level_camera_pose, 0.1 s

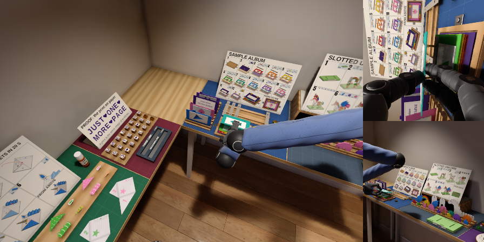R 277 719 584, 38 29 88, -12 96 -27, 0, tips 0 -11 176, 15 9 178, -15 9 178. Base. Camera 1588, 0 75 66, 100 0 0
R569680396538529588488596473000t500500500i500500500m500500500 B500500500

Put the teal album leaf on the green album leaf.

R569682396538530588488595473000t500524486i500482491m500482491
